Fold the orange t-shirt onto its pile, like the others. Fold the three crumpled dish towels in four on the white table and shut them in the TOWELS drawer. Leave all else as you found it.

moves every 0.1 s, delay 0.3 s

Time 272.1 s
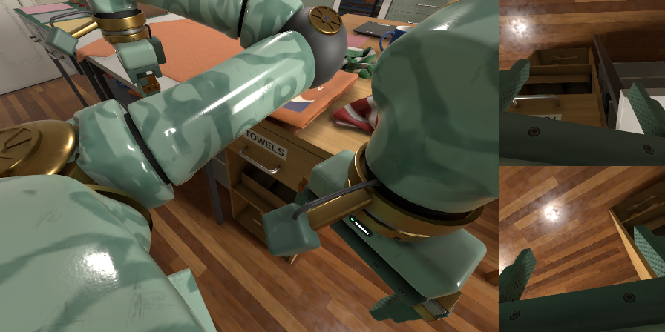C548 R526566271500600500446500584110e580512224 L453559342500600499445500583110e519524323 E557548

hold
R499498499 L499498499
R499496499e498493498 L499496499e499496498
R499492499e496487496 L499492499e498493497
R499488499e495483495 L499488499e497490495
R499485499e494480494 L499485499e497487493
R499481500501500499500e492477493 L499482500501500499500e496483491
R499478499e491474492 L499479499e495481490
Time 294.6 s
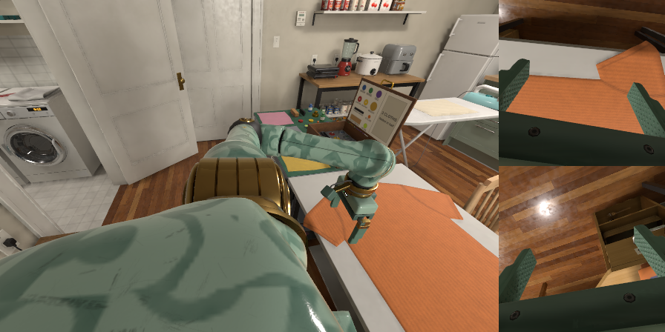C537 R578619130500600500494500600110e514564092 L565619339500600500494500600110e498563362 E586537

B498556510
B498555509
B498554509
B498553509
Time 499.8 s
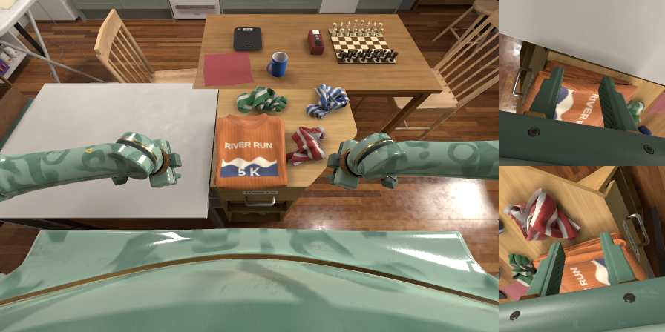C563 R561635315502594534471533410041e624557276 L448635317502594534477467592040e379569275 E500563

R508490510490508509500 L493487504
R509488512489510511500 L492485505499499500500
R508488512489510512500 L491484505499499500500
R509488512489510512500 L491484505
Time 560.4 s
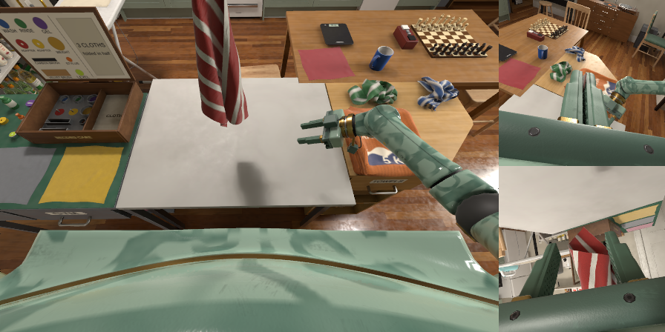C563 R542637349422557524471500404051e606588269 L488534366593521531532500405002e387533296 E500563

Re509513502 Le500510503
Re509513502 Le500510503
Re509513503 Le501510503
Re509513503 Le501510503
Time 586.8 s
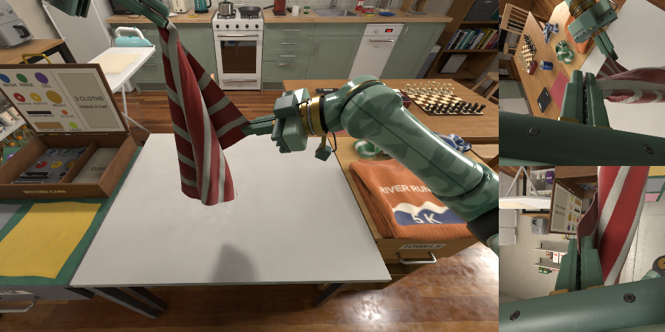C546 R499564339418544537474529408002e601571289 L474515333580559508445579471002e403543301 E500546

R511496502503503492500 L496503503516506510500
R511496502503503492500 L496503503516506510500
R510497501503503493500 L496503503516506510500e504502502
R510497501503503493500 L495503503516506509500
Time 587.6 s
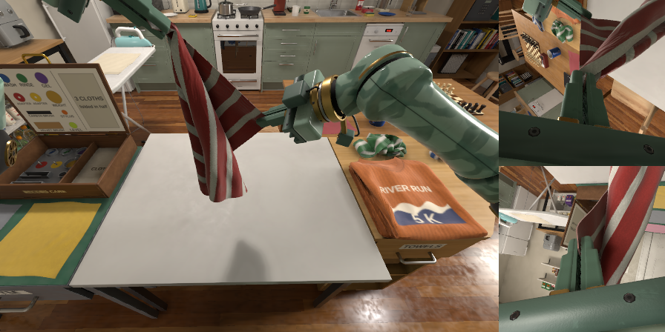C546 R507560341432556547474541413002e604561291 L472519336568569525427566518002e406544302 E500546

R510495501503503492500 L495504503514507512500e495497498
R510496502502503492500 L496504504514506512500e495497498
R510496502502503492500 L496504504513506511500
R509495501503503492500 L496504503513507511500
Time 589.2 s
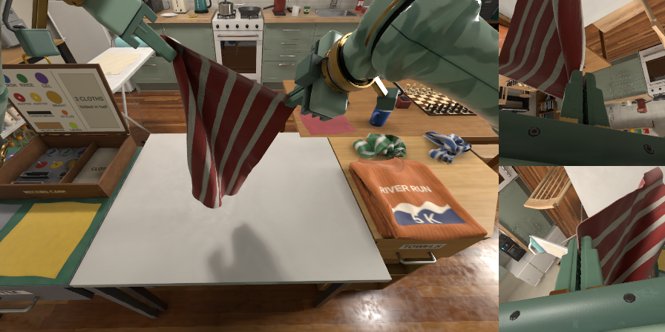C546 R521551345468569565483564425002e604540295 L469530343533575558433475570002e404543301 E500546

R506492501503503493500 L500507503508507516500e499499500
R507492502503503493500 L500506504508507516500e500498500
R507493501503502493500 L500507504508507516500e502501501
R506492501503502492500 L501507503507507516500e504502502
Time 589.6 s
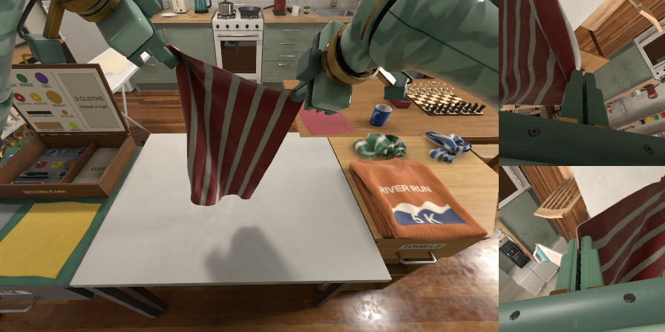C546 R524548345479569569487568428002e602535296 L468533345524573563449454573002e404542301 E500546

R506492501503503492500 L501507503506507517500e502497501
R505492501503503493500 L501507503505507517500e500493500
R505493501503503493500 L501507503505506516500
R505492501503503493500 L501507503506506516500
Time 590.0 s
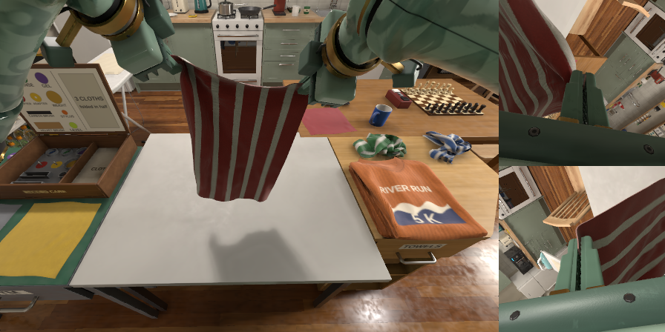C546 R527545346488568573492572431002e601530296 L469536347514570570470436571002e404542302 E500546

R505493501502502494500 L501506503505505513500e500498500
R503495501502501496500 L501504502503504509500e498495499
L500501500502502505500e500497500
hold
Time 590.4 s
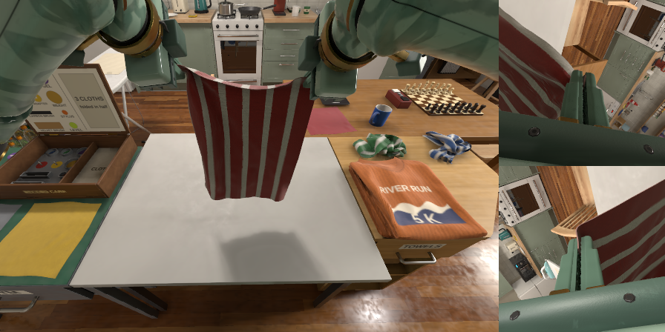C546 R529542347499565576497576435002e599525297 L469539348505566575493426567002e405541302 E500546

hold
R500499499
hold
hold
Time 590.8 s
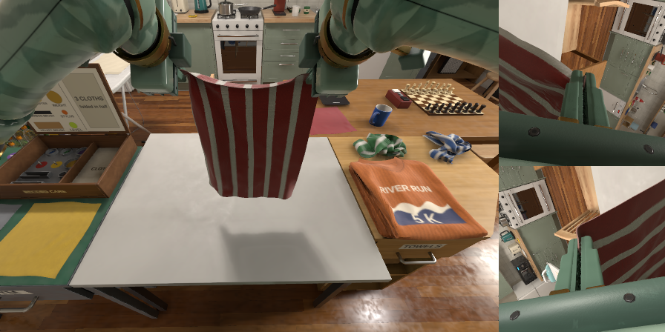C546 R530540347502564577499577436002e598524297 L469540349502564577502423564002e405540302 E500546

hold
hold
hold
hold
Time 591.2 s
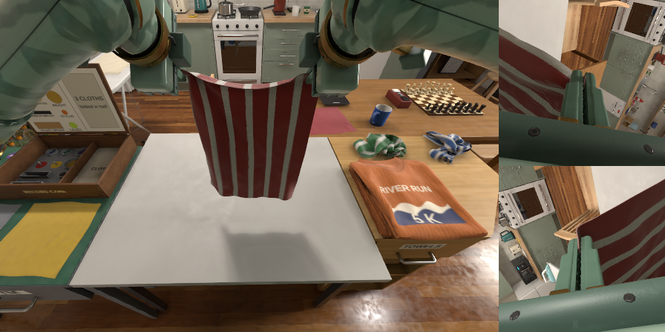C546 R530540347502564577499577436002e598524297 L469540349502564577502423564002e405540302 E500546

hold
hold
hold
hold
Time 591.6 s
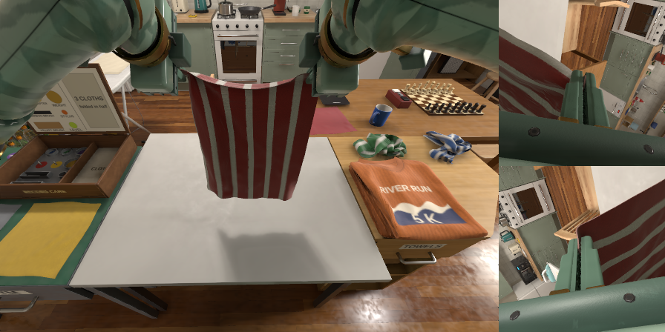C546 R530540347502564577499577436002e598524297 L469540349502564577502423564002e405540302 E500546

hold
hold
hold
hold
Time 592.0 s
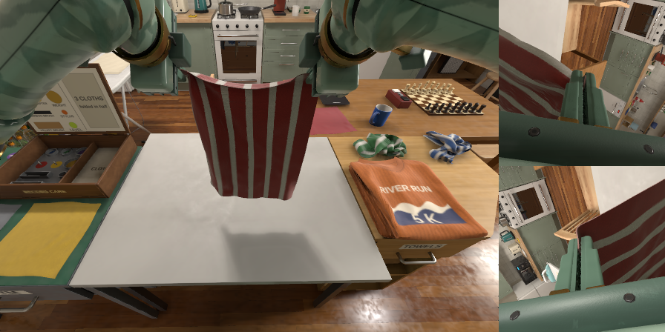C546 R530540347502564577499577436002e598524297 L469540349502564577502423564002e405540302 E500546

hold
hold
hold
hold
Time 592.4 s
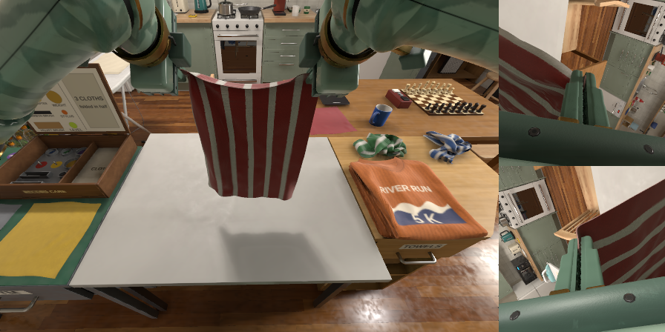C546 R530540347502564577499577436002e598524297 L469540349502564577502423564002e405540302 E500546

hold
hold
hold
hold
hold
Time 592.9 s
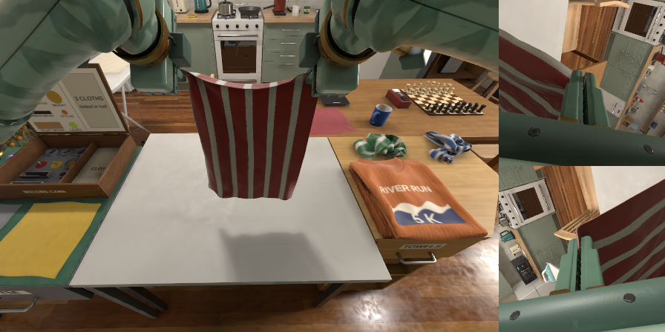C546 R530540347502564577499577436002e598524297 L469540349502564577502423564002e405540302 E500546

hold
hold
R501500512 L500500512499500500500
R502501525499500500500 L499501525
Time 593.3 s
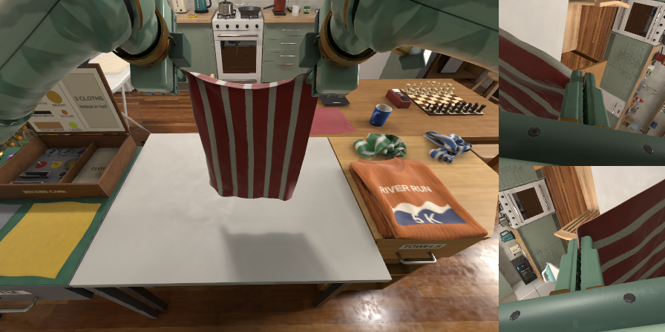C546 R530540347502564577499577436002e598524297 L469540349502564577502423564002e405540302 E500546

R504504536 L498503536499500500500
R504506541499500500500 L498505540499500500500
R503508536 L498508536
R503510528500500500500 L498511528500500500500
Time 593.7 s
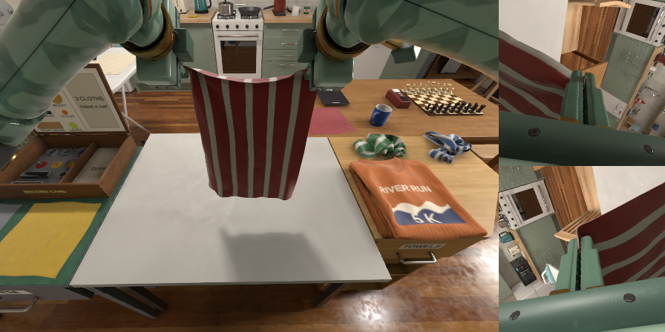C546 R531541354502565576499576435002e597526298 L469541356502565576502424565002e407542303 E500546

R502514517499500500500 L498514517499500500500
R501519508498500500500 L499518509498500500500
R500527502497500500500 L500527503497500500500
R501533499496500500500 L500533499496500500500e499520496
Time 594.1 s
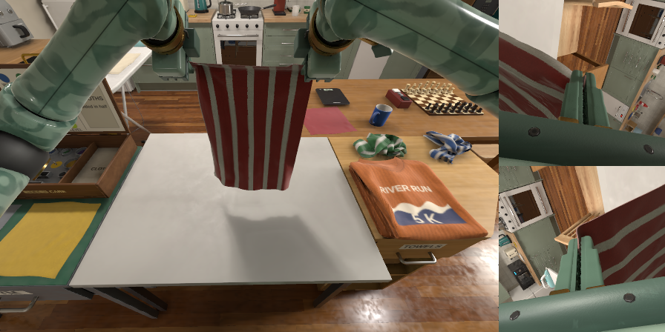C546 R532545368502567574498574433002e594532301 L469545370502567574501426567002e413549305 E500546

R500531494495500500500 L499531493495500501500e498518495
R500525486494500500500 L499525486494500501500
R500520475493500500500 L499520475493500500500
R500519466493500500500 L499519467492500500500
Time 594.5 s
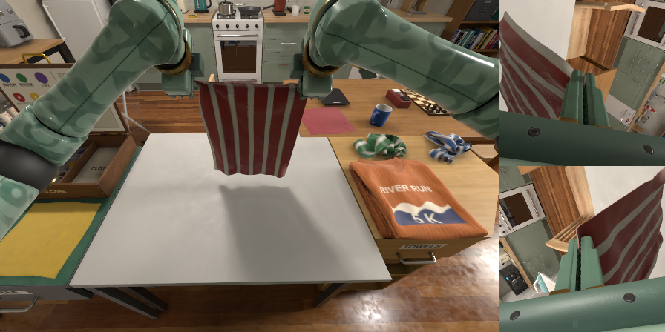C546 R532557369502571571498571429002e594538301 L469557371502571571501429571002e413555304 E500546

R499518465492500500500 L500518465492500500500
R499518466492500500500 L500518466492500500500
R500517468491500500500 L500518468491500500500
R500518468490500499500 L499518469490500500500
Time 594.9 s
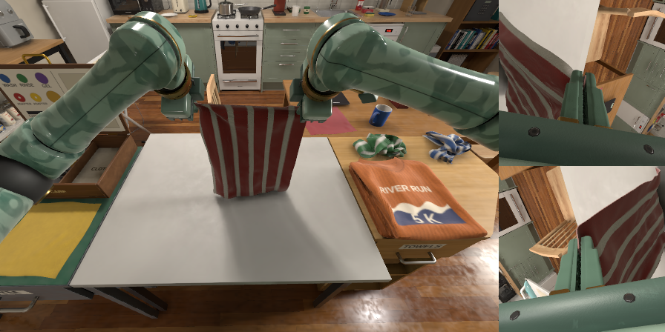C546 R532566358501577564498564423002e597540300 L468566360501577564502436577002e410559302 E500546

R499517469490500499500e502501499 L499517469490500500500
R499517470491500500500 L500517469490500500500
R500517469491500500500 L500517469491500500500
R500518469490500500500 L500517469491500500500
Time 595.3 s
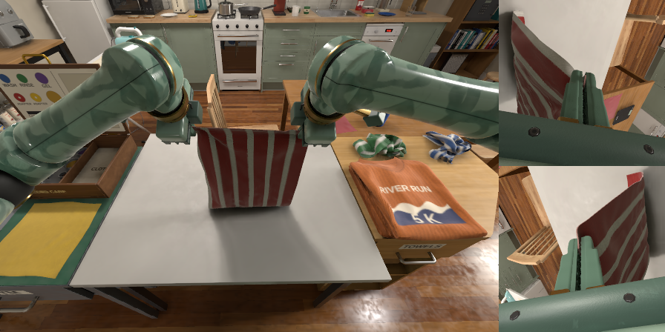C546 R532574345502584554498554416002e599540298 L468574347501584554502446584002e404558299 E500546

R499518469490500500500 L500517469490500500500e493501496
R499518469490500500500 L499518470490500500500
R500518470490500500500 L499518470490500500500
R500518470489500500500 L500518470489500501500
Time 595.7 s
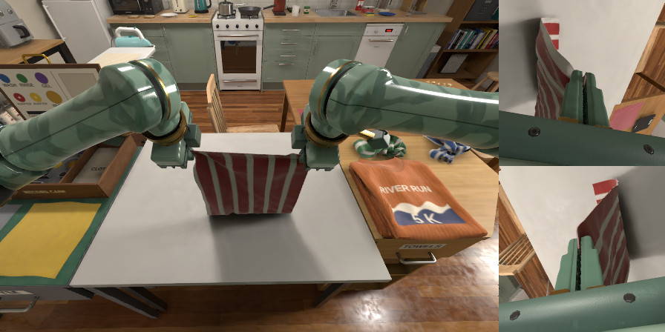C546 R532581332501590543498543410002e601540297 L468581334501590543502457590002e400556298 E500546

R499518470489500500500 L500518470489500501500
R499518470489500500500 L500519470489500500500
R499518470489500500500 L500519470489500500500
R500518470489500500500 L500518470489500500500e498509496
